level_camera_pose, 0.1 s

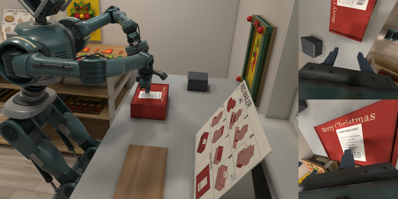R 1 532 1148, 7 88 47, -10 47 -88, 0. L -22 467 1318, 34 94 -4, -93 34 10, 60. Base. Camera 1408, 1 45 89, 100 -2 0
R500633537507588547490547412000 L494617579534594496407534510060 B500500500

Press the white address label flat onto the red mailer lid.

R496635537506588547490547412000 L495617580534594496407535510060
